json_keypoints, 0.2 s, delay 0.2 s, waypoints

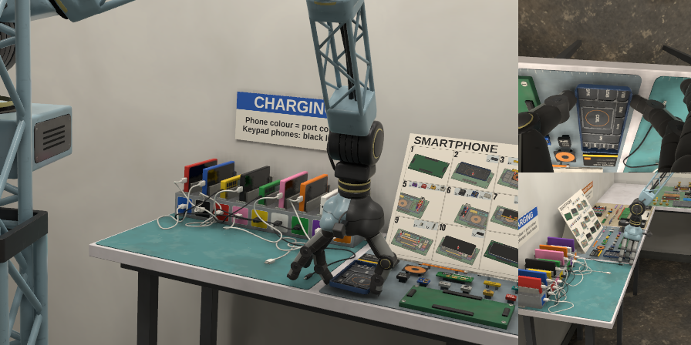R 403 -586 28, 14 -4 -99, 33 95 1, 73, tips 0 -51 176, 30 107 169, 0 45 177, -30 106 170. Camera -938 -542 495, 97 10 -20, 12 -99 5
{"arm": {"points": [386.4, -581.7, 146.6, 388.0, -630.3, 27.4, 418.4, -542.1, 28.4], "thumb": [0.0, -51.4, 176.0], "index": [30.3, 106.8, 169.4], "middle": [0.0, 45.2, 177.2], "ring": [-30.3, 106.0, 170.0]}}

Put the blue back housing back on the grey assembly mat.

{"arm": {"points": [387.4, -581.7, 142.9, 389.3, -622.5, 23.4, 415.0, -548.1, 24.4], "thumb": [0.0, -44.6, 175.0], "index": [30.3, 106.3, 169.7], "middle": [0.0, 34.8, 175.9], "ring": [-30.3, 105.5, 170.3]}}
